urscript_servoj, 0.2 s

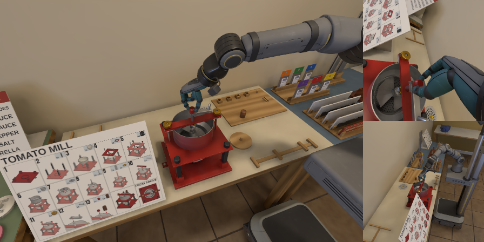R joints -26 53 58 64 -64 55 38, 401 497 1053, -3 -3 -100, 70 71 -5, 8, tips 13 24 105, 13 52 106, 5 37 53. Torso joints 588. Base. Camera -19 644 1409, 71 -18 -68, -30 -95 -6
servoj([-0.4488, 0.9192, 1.0210, 1.1148, -1.1116, 0.9642, 0.6682])
rq_move(230)
set_thumb([0.013, 0.024, 0.105])
set_index([0.013, 0.052, 0.106])
set_middle([0.005, 0.037, 0.053])
set_torso([0.588])
set_base([0.000, 0.000, 0.0000])

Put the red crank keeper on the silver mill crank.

servoj([-0.4493, 0.9181, 1.0221, 1.1127, -1.1102, 0.9666, 0.6665])
rq_move(226)
set_thumb([0.013, 0.023, 0.104])
set_index([0.013, 0.053, 0.106])
